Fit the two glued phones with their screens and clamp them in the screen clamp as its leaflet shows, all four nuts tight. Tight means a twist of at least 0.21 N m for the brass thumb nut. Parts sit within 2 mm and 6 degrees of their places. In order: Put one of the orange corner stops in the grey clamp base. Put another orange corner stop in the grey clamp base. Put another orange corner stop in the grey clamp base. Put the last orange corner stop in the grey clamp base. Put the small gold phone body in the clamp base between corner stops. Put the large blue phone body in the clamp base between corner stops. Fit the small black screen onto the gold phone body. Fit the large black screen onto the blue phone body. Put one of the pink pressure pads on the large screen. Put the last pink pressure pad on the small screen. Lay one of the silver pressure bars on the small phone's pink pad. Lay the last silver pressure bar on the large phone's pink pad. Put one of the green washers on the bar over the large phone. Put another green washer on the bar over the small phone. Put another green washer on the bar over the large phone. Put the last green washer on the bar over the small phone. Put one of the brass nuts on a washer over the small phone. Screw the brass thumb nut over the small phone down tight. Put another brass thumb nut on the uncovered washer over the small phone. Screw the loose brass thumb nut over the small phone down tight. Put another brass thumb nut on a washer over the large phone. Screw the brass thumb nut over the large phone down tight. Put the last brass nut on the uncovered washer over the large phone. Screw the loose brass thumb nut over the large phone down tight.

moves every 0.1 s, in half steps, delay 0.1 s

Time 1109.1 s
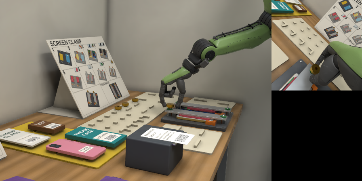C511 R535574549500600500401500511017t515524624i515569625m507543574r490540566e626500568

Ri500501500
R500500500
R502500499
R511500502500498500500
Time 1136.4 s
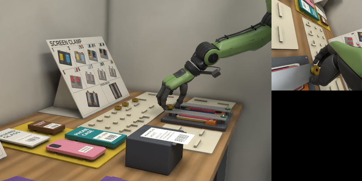C511 R535575548487595527407498463031t515524625i523571625m506570625r490541566e628501565

Rt500505500i500496500m500495500
Rt500505500i500496500m500495500
Rt500499500i500496500m500499500
Ri500496500
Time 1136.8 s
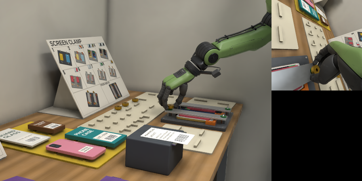C511 R535575548487595527407498463022t515528625i523565625m506565626r490541566e628501565

Ri500495500
Rt500510498i500498499m500495498
Rt502523493i499492497m499489496r500500498
Rt503534487i498486494m499484493r500500497
R500500500500502500500t503533486i498484494m499483492
R498498501493510498500t503533486r500500497
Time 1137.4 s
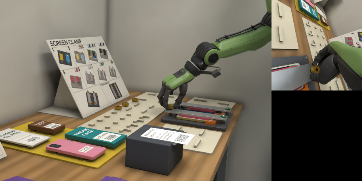C511 R535575548487595527407498463018t516530624i524563625m506564625r490541564e628501565

R496498501488522496500i497484494m499482492r500500497
R496498501483528494500t503533486
R497498503481530497500t504535484i497483494m499481491r500500497
R496498506481530497500
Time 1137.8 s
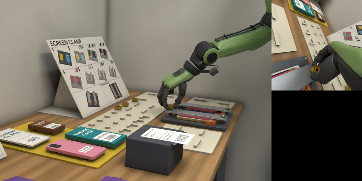C511 R535575548493598521403498475017t514530624i523562625m505564625r490541560e627501565

R496498506481530497500i498485494r500501497
R498498507480530499500t508536484
R498498507480530499500
R498498507478530500500t510536483r500501499
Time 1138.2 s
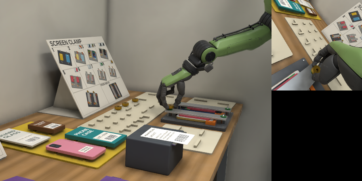C511 R535575548498600509400498495016t511530624i525560625m504564625r490541557e626501566

R498498505477530502500
R498498505475530503500
R498498507476530505500t512534484i495484493m502480491r500501499
R498498507476526505500
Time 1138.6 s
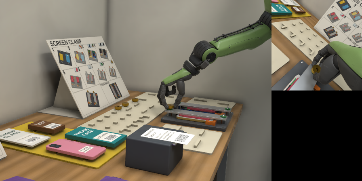C511 R535575548497600494401498516015t509532623i525560625m503564625r490542556e626500568

R498500507479524506500
R500500506479522506500t516535484
R503500507477520507500
R503502507474520510500t518535484
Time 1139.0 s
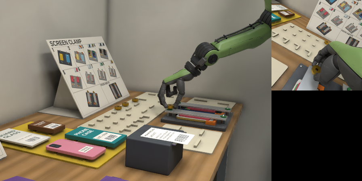C511 R535575548491597480405498532016t507532623i525561625m507564625r490543555e627498570

R501502504472518511500
R501502502480512508500t518535483i497481492m498481491
R500502500487506505500
R499500498494504502500t519535484i497480492
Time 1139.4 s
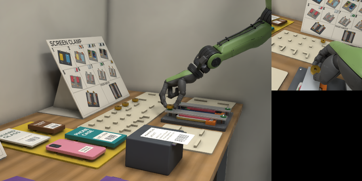C511 R535575549482592465410498543016t508532623i523563625m508563625r490543555e629496572

hold
Rt520535483i497479491m496480490
hold
Rt514527490i498484494m497484493
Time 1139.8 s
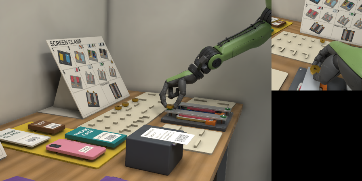C511 R535575549481591464410498544016t509532623i523563625m509564625r490543555e629496573

Rt506509498i499494498m500495498
Rt500499500i500501500m502501500
Rt500498500i499502500m501502500
Rt501497500i499503500m501503500
Rt501496500i499504500m501504500
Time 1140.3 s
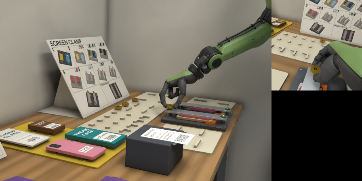C511 R535575549481591464410498544020t508530623i524565626m509566625r490543555e629496572

Rt504489501i500509500m500509500r500498504
Rt506490501i500506500m498507500r500497506
Rt505494501m499503500r500497507
Rt503499500m498500500r500499506
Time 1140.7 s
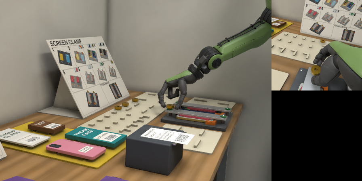C511 R535575549480591463410498544037t511521624i523573626m509574625r490541559e629496572

R500500500i501500500r500500505
Rt501501500
hold
R500500500
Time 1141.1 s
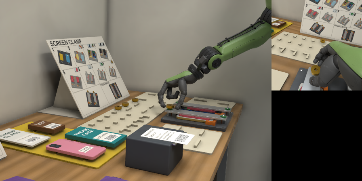C511 R535575549480591463410498544038t514520624i524573626m507574625r490540566e629496572

hold
R500498500
R500486500
R500476500
R500480500
R502492499
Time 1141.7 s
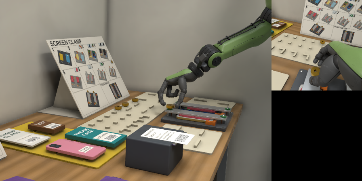C511 R535572549480591463410498544038t515520624i524573626m507574625r490540566e629495574

hold
hold
hold
Rt500497501i499505501m499495498
Rt500487502i497515502m498483487
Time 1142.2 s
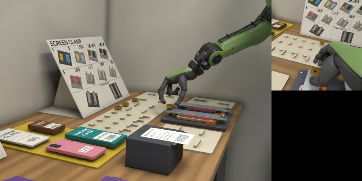C511 R535571549481591463410499544038t515520624i524573626m507574625r490540566e630495574

Rt500476500i494523500m499471467
Rt500473498i493524498m500477458
Rt501479497i494518496m501488465
Rm501498481
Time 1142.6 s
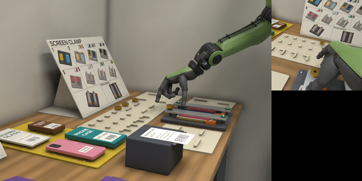C511 R535571549481591463410499544062t515495625i518600626m505544587r490540566e630495574

Rm501500492
Rt500499500
R496498501t500504501i500497500m500500499
R478488511507496502500t500512501i500489500
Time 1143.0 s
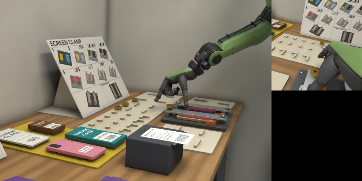C511 R535571549481591463410499544070t515487623i515601625m506544574r490540566e630495574

R457480523516494502500t500513501
R430484536523496499500t500512500
R410494546528500495500t500510499i500492499
R399498550529504493500t500512500i500488500
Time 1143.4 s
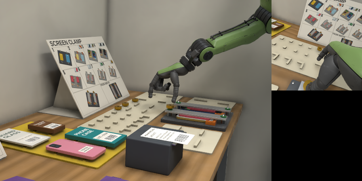C511 R525569555481595474409493541049t515502624i515590625m506544574r490540566e624495576

R397498549528506489500t500513500i500487500
R396498547526508485500t500512500i500489500
R396498547525508482500t500510500i500495500
R406500541521508481500t500502500i500496500
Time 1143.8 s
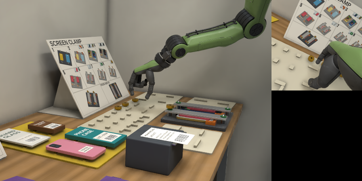C511 R504569565488599494410492544027t515517624i515575625m506544574r490540566e605501571

R422506532515506483500t500502500
R452518521508502488500i500497500
R479528512503500492500t501512498i501487498m500500498r500500498
R496522506t500503500i500497500m500499500r499500500
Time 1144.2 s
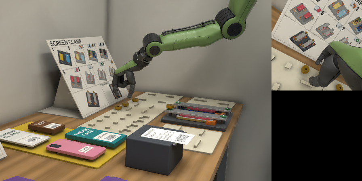C511 R491572571500600502411499546023t515520624i516572625m506544574r490540566e585501563

R500508504t499499500i499503500m500500501r500500501
Rt499495501m500500501r500500501
hold
hold
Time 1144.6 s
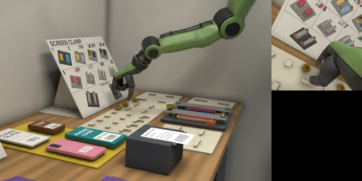C511 R491574571500600502411499546021t515521624i515572625m506543574r490540566e583501562

hold
R486510491498498501500
R474524482496498501500
R474532482496496500500
R487532488
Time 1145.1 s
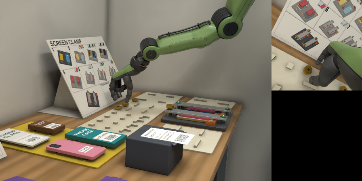C511 R488576570500600501411499545022t515521624i515573625m506543574r490540566e580501559

R497526497500496500500
R502520499
hold
hold
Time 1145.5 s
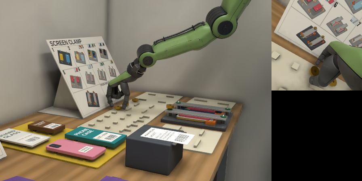C511 R487582568500600500410500543022t515521624i515573625m506543574r490540566e575501556

R500500500500500500500
Rt500506500i500496500
hold
Rt500506500i500496500
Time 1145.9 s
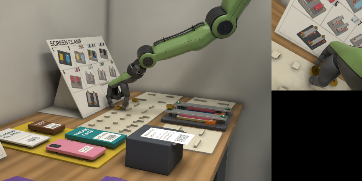C511 R487582568500600500410500543021t515522624i515572625m506543574r490540566e575501556

R500500500t500505500i500496500
Rt500504500i500496500
Rt500504500i500496500
Rt500500499i500499500
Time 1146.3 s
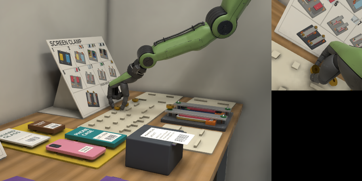C511 R487582568500600500410500543012t515528625i515567625m506543574r490540566e575501556

Rt500506499i500495499m500500499r500500499
Rt501511497i501490497m500500497r500500497
Rt501515496i502486496
Rm500500497r500500497
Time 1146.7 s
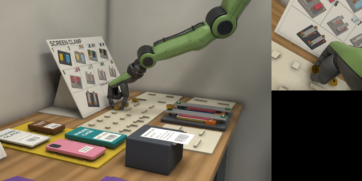C511 R487582568500600500410500543010t515530624i515566625m506543573r490540565e575501556

Rt501514496i502486496m500500497r500500497
Rm500500497
Rm500500497r500500497
Rm500500497r500501497
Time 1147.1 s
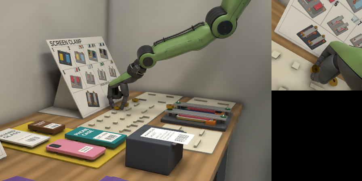C511 R487582568500600500410500543009t515530624i515566625m506544569r490540561e575501556

R500494500
R500484500m500500497r500501497
R500464500503502501500
R498444501503502501500
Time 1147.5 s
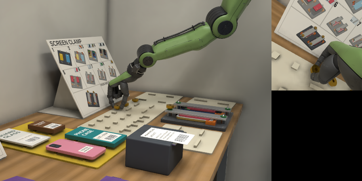C511 R487581568500600500410500543009t515530624i515566625m507544566r490541558e576501556

R512436491505498502500m500501498r500501499
R541444478505490502500
R572464463505482502500
R591482454503476503500
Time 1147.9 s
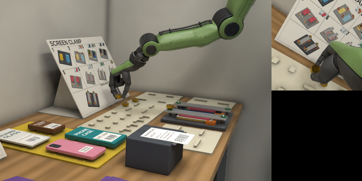C511 R490570567498600503409497541010t515530624i515566625m507544563r490542556e584502561

R601496450503472501500
R603502451501472502500
R605504450500474500500
R606504452498474501500
